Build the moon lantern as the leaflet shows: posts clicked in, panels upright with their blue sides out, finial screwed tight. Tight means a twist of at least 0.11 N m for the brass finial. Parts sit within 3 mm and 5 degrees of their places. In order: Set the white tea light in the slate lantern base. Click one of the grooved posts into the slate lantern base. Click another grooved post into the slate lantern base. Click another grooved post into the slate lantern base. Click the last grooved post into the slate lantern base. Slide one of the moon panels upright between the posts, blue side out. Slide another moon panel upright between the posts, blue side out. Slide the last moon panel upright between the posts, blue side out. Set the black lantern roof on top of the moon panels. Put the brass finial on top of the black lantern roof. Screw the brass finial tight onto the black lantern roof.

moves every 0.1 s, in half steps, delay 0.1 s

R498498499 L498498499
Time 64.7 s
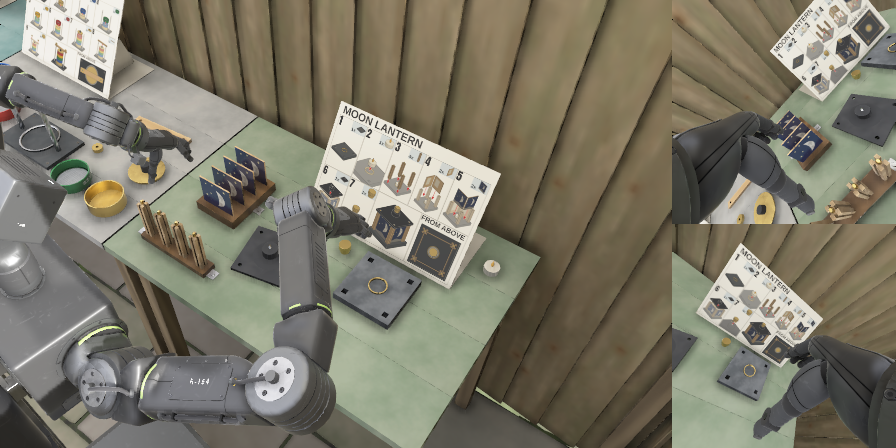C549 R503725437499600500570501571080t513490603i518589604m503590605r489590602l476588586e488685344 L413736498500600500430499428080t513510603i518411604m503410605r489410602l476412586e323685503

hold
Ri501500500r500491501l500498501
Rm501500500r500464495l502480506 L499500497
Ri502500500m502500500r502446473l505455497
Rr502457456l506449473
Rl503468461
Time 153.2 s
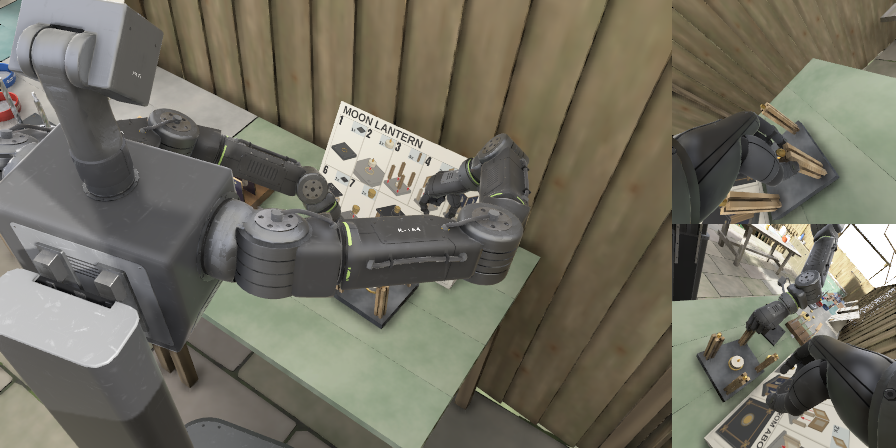C549 R555737467499600500405499533018t512517605i513561605m505536562r492533555l482533550e555672395 L507771460500600502421499561004t513472604i515448605m506462553r492464548l481465543e424693470

Lt504468483r500500499
hold
hold
L496508499
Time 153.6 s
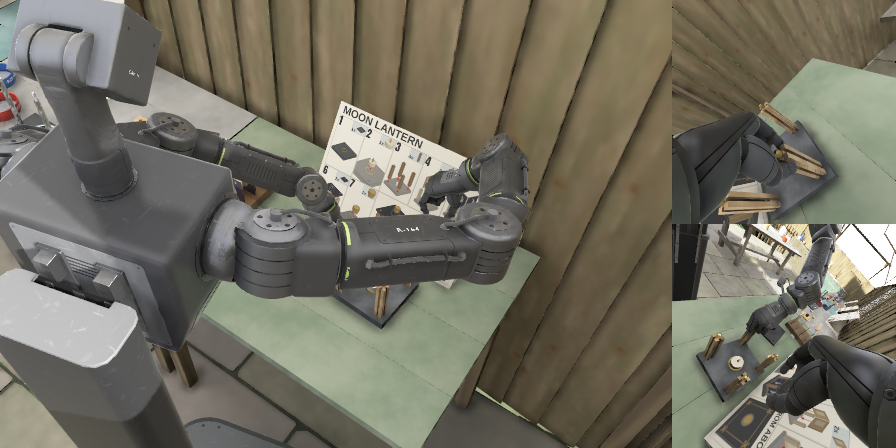C549 R555737467499600500405499533018t512517605i513561605m505536562r492533555l482533550e555672396 L506771460500600502421499561003t511471603i513449605m506462553r492464547l481465543e424694470

L496502499
L496496499e496506501
L496492499e494506500
hold
hold
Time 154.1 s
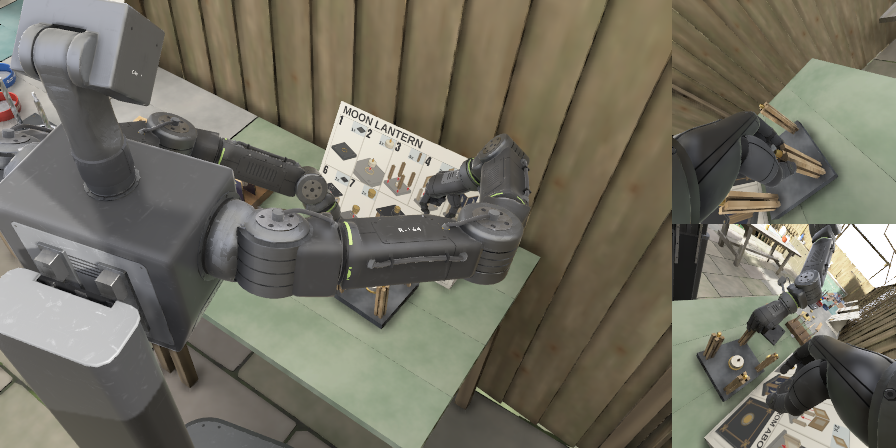C549 R555737467499600500405499533018t512517605i513561605m505536562r492533555l482533550e555672395 L506771460500600502421499562003t511471603i513448605m506462553r492464547l481465543e423694470

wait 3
L499496497
L499498497t504476490i505525488
Lt501491497i501509497
Lt500501500i500499500
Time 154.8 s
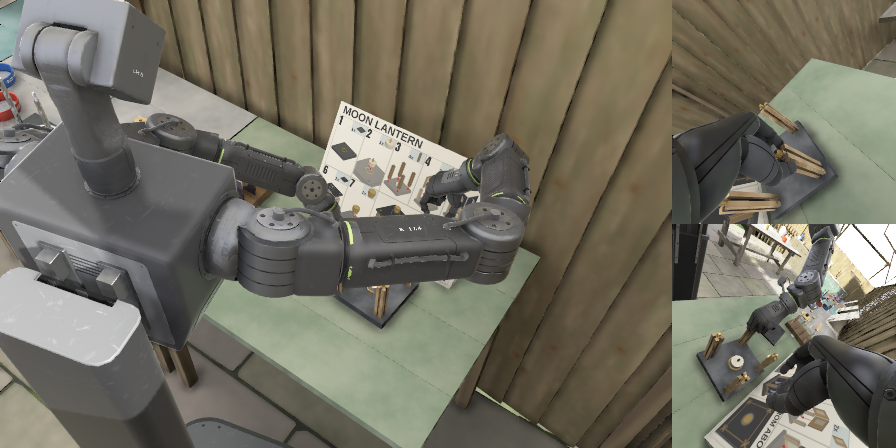C549 R555737467499600500405499533018t512517605i513561605m505536562r492533555l482533550e555672395 L506771460500600502421499562003t511472603i513449605m506463553r492464547l481465543e423694470

Li500498500
Lt500501500i500497500
Lt500501500i500499500
Lt500505500i500495500m500500501r500501501l500500501
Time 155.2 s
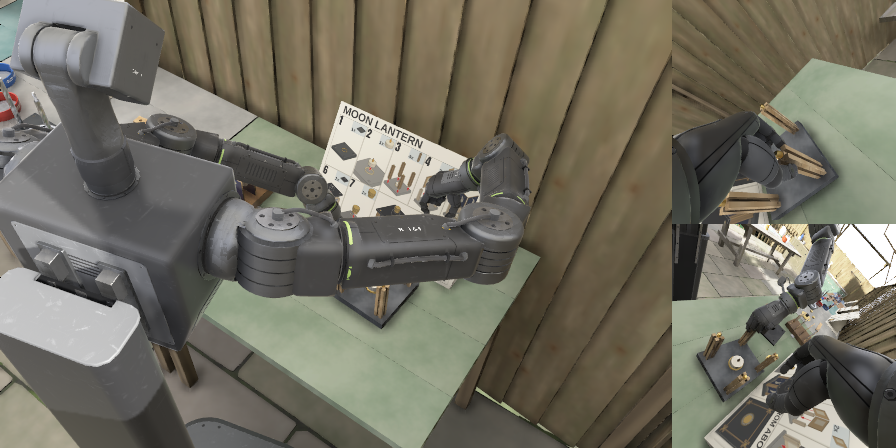C549 R555737467499600500405499533018t512517605i513561605m505536562r492533555l482533550e555672395 L506771460500600502421499562009t511475604i513445605m506463553r492464547l481465543e423694470

Lt501506500i500494500m500501505
Li500496500m500501506r500502505l501502504
L496498499i500499500m500501506r500501504l500501503
L496496499m499500504l501501505e497508497
